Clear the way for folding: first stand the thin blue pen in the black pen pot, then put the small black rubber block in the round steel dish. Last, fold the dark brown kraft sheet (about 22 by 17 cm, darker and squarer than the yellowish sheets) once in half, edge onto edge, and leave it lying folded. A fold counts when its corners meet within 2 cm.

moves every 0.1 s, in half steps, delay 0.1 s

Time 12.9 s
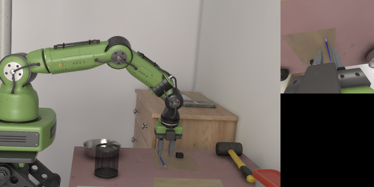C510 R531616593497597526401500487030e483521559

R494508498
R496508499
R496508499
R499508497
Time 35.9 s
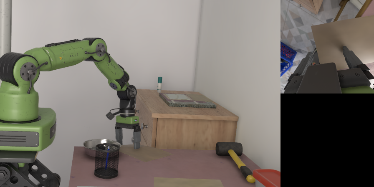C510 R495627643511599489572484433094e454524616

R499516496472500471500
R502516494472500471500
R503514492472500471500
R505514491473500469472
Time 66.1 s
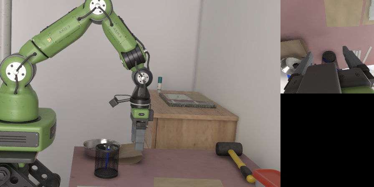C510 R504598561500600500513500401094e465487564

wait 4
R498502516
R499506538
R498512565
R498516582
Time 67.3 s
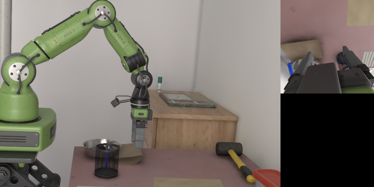C510 R504602581500600500513500401094e466492575

R498526601
R497536592
R496550571
R496558541
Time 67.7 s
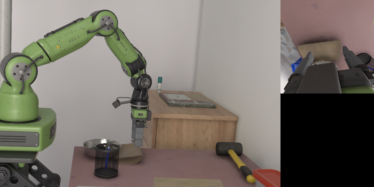C510 R504609604500600500513500401094e467499586

R498554516
R499542504
R499530497
R499524497
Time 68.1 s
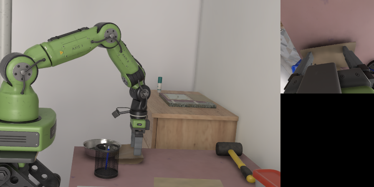C510 R504619610500600500513500401094e470509591

R499518497
R501512498
hold
hold
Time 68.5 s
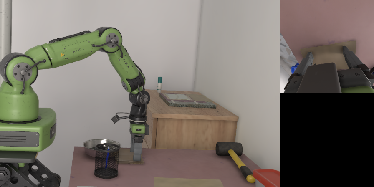C510 R504625610500600500513500401094e471512592

R503500499
R507500498
R507500498
R505500498
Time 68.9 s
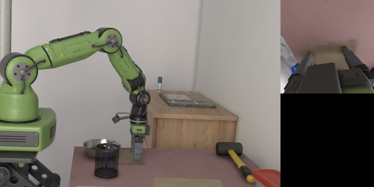C510 R504625610500600500513500401094e471513592

R503500499
hold
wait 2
R497500497
R493500495
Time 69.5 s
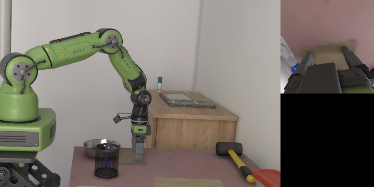C510 R505625610500600500513500401094e471513592

hold
R494500498
R496496499
R496490499
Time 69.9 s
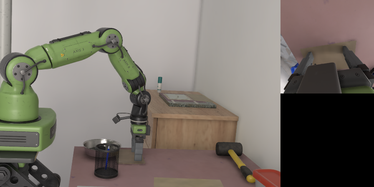C510 R505625610500600500513500401094e471513592

R498480499
R499472497
R499462497
R497452497
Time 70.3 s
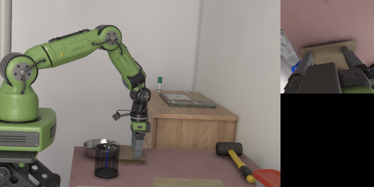C510 R504622610500600500513500401094e470510591

R496436494
R494422487
R491416467
R485418446
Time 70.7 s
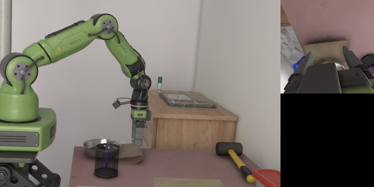C510 R504610609500600500513500401094e467501589

R483430428
R481446421e474448461
R484466433e480464472
R488480451
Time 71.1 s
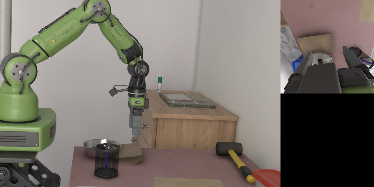C510 R501595596500600500513500401094e461487580

R492492474
hold
hold
R499498497
hold
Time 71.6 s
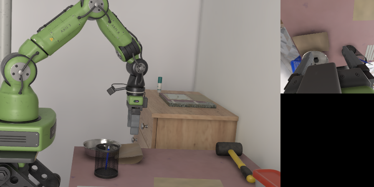C510 R499593590500600500513500401094e459484578

hold
hold
R499496496
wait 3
R502508511
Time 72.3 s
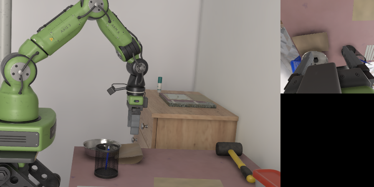C510 R500593589500600500513500401094e459484577

R505520527
R512538549
R516550561
R517562570
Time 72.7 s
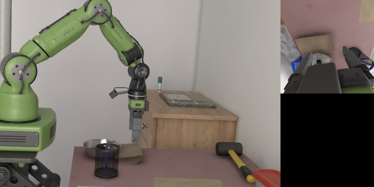C510 R502599597500600500513500401094e462489581

R517568566
R510570550
R504568529
R500556511
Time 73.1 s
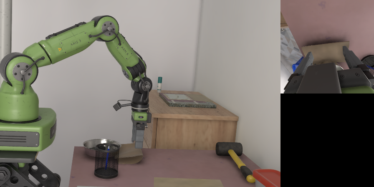C510 R505613609499600500513500401094e468502589

R499542502
R499530497
R499524497
R499518497
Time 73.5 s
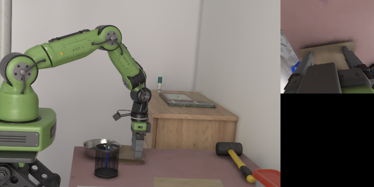C510 R505622610500600500513500401094e470510591

R498512499
R496504499
R494500500
R489500500
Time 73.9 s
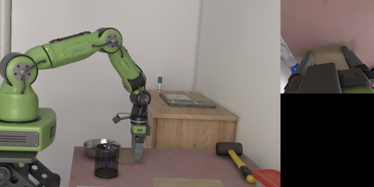C510 R505625610500600500513500401094e471513592

R487500500
R489500500
hold
R494500498
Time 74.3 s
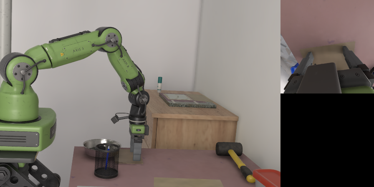C510 R503625610500600500513500401094e471512592

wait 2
R492500499
R489500500
hold
R494500500
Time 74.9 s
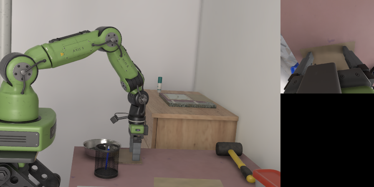C510 R502625610500600500513500401094e470512592

R496496499
R496490499
R496482499
R496472499
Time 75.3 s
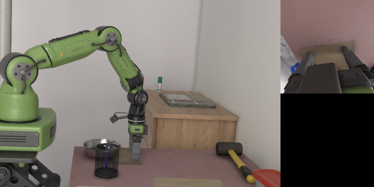C510 R502624610500600500513500401094e470511592

R498460499
R499450497
R498436495
R497424486
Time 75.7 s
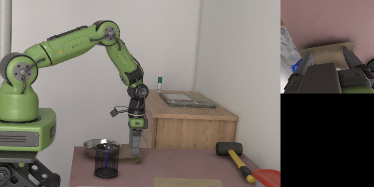C510 R502617610500600500513500401094e468505591

R494416468
R491416448
R492430427
R491446418
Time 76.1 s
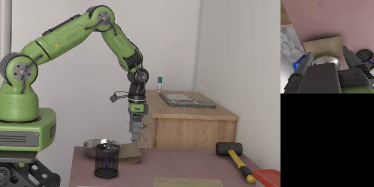C510 R501601605500600500513500401094e463493585

R493466430
R493480449
R495492473
hold
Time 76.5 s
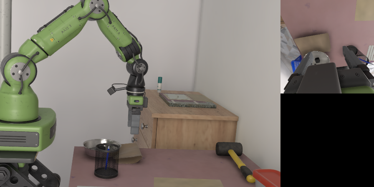C510 R500593591500600500513500401094e459485577

hold
hold
hold
R499498497
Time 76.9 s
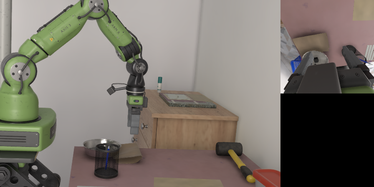C510 R499593590500600500513500401094e459484577

hold
hold
hold
hold
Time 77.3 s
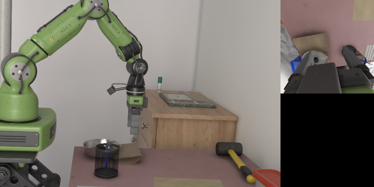C510 R499593590500600500513500401094e459484577

hold
hold
hold
hold
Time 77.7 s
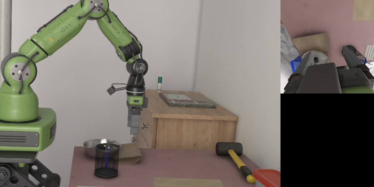C510 R499593590500600500513500401094e459484577

done
